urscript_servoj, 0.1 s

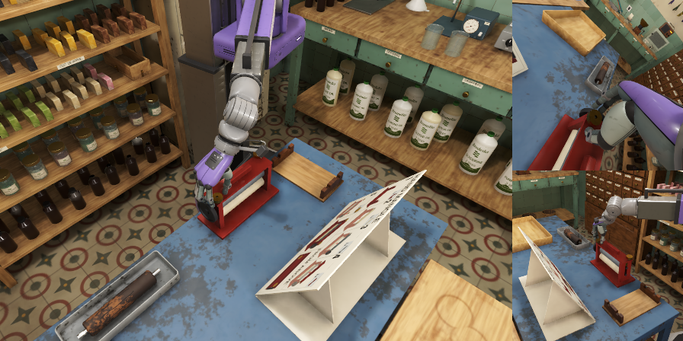R joints 64 84 125 -25 -59 47, 305 -643 146, 0 5 -100, -22 -97 -4, 37, tips 15 21 122, 24 73 123, 6 73 123, -9 31 77, -18 32 68. Torso joints 693. Base. Camera 689 -1092 852, -35 60 -72, 85 53 2
servoj([1.1145, 1.4685, 0.125, -0.4361, -1.0260, 0.8184])
rq_move(154)
set_thumb([0.015, 0.021, 0.122])
set_index([0.024, 0.073, 0.123])
set_middle([0.006, 0.073, 0.123])
set_ring([-0.009, 0.031, 0.077])
set_little([-0.018, 0.032, 0.068])
set_torso([0.693])
set_base([0.000, 0.000, 0.0000])

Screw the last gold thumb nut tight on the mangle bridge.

servoj([1.2020, 1.4651, 0.111, -0.0638, -0.8591, 0.1122])
set_ring([-0.009, 0.032, 0.078])
set_little([-0.018, 0.033, 0.069])
